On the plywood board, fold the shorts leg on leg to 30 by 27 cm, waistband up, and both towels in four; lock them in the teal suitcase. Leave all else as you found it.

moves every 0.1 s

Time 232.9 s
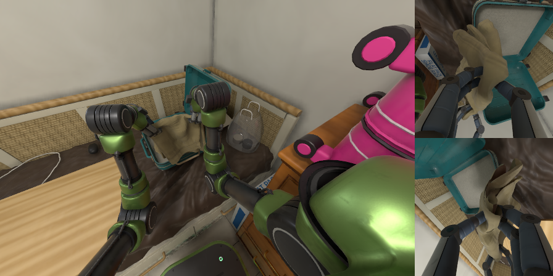C545 R479587376470588538520544413002t500498642i512520644m488514648e508630324 L443593360526584547448471580003t500512646i512493647m488490646e438630287 E476544

R518503507502507500500 L522493496501491507500
R518503506502506500500 L522493496501492507500
R517502506502506499500 L521494497501492506500
R515502505502506499500 L520494497501493506500
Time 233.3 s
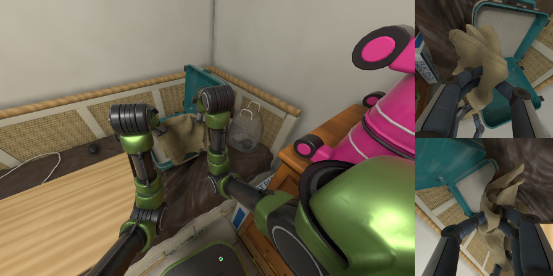C545 R485588378473587541514546412002t500498642i512520644m488514648e511632323 L449591360514585550443466575003t500512646i512493647m488490646e448629287 E476544

R514502505502506499500 L518495497501493505500
R513502504501506500500 L517495497501494505500
R512501503501505500500 L515496496501494505500
R508500502 L511497497
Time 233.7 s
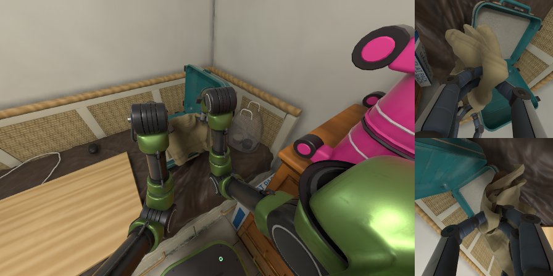C545 R489589380475586544509547412002t500498642i512520644m488514648e513633323 L455590359506586551440462570003t500512646i512493647m488490646e456629287 E476544

hold
hold
L499498498
hold
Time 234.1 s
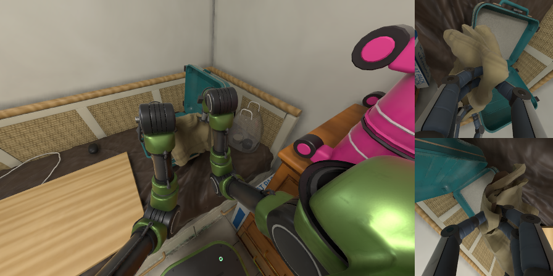C544 R493589379476586545508547412002t500498642i512520644m488514648e516633322 L459589358503586551439461569003t500512646i512493647m488490646e461628285 E476544

hold
hold
R500499499
hold
